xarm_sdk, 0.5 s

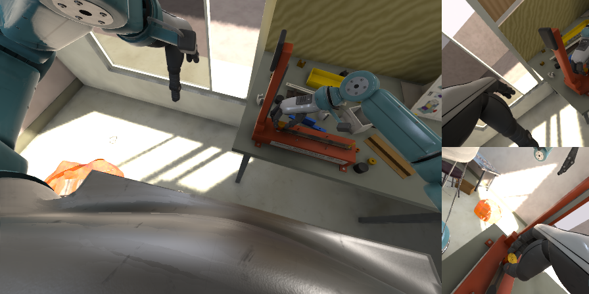R 476 -112 885, 1 8 -100, 6 100 8, 17, tips 16 28 124, 24 60 126, 7 60 125. L 387 158 1107, 0 0 -100, -100 0 0, 96, tips 15 12 123, 21 -106 124, 4 -106 125. Base. Camera 121 15 1360, 42 10 -90, 24 -97 0
right.set_servo_cartesian([475.9, -111.6, 884.7, 175.3, 0.1, 176.8])
right.set_gripper_position(154)
right.move_thumb(15.5, 27.8, 124.1)
right.move_index(24.0, 60.2, 125.8)
right.move_middle(6.7, 60.2, 124.9)
left.set_servo_cartesian([387.0, 158.0, 1107.0, -180.0, 0.0, -90.0])
left.set_gripper_position(850)
left.move_thumb(15.2, 12.0, 123.1)
left.move_index(21.2, -105.7, 124.2)
left.move_middle(4.1, -106.2, 125.3)
base.move(0.0, 0.0, 0.0)

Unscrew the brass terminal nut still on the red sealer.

right.set_servo_cartesian([475.8, -113.0, 884.6, 175.3, 0.1, 243.0])
right.set_gripper_position(21)
right.move_thumb(14.9, 36.4, 122.2)
right.move_index(22.8, 54.3, 124.1)
right.move_middle(6.4, 54.9, 123.1)
left.set_servo_cartesian([387.3, 157.9, 1107.0, -180.0, 0.0, -90.0])
